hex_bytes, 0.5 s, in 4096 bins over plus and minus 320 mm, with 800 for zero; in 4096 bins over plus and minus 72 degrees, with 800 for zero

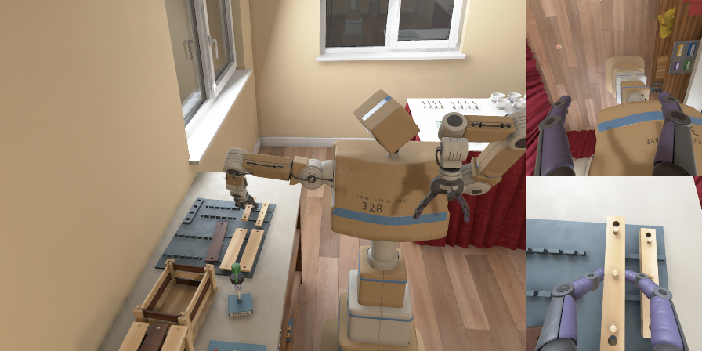R -144 1213 1772, 11 82 56, 98 0 -19, 23, tips 0 -20 145, 0 20 146. L 504 832 1117, 0 100 0, -99 0 17, 126, tips 0 75 146, 0 -74 147. Base. Camera 1271, -3 50 86, 100 6 0

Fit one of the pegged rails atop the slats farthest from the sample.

74A78B5938F38026AAEFB8008008008008008008007FE800800800800000800800800800800800800800800
